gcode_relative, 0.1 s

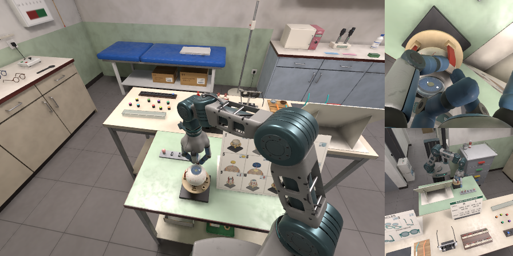R 423 225 151, -8 -11 -99, 1 -99 11, 10, tips 0 -13 157, 126 0 136, 0 16 159, 24 0 98. Base. Camera 21 177 732, 71 12 -69, 17 -99 0

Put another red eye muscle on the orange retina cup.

G91 G1 X0.0 Y0.0 Z0.0 A0.0 B0.0 C0.0 S0.0
M100 (thumb) 0.0 -5.5 0.7
M100 (middle) 0.0 6.0 1.6
